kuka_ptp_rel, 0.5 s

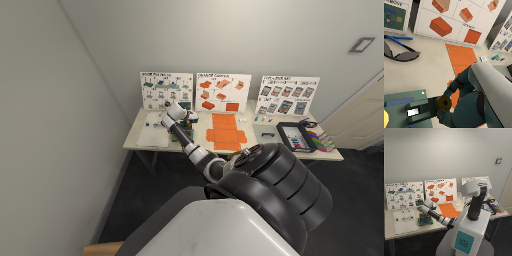R joints 20 10 82 -27 -95 78, 467 -403 133, 0 0 -100, 10 -100 0, 11, tips 14 28 124, 16 64 125, 7 43 65, -10 41 57, -22 41 52. Torso joints 454. Base. Head -41 51. Camera 47 -53 763, 47 -42 -78, -66 -75 0

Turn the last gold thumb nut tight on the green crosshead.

PTP_REL {A1 -4.62, A2 1.73, A3 6.96, A4 3.95, A5 6.00, A6 -11.34}
GRIP(16.3)
SET_thumb({thumb_x -2.6, thumb_y -17.2, thumb_z 3.8})
SET_index({index_x -1.2, index_y 13.3, index_z 3.2})
SET_middle({middle_x 0.0, middle_y 0.0, middle_z -0.1})
SET_ring({ring_x 0.1, ring_y -0.6, ring_z 1.2})
SET_little({little_x -0.4, little_y -0.4, little_z 1.0})
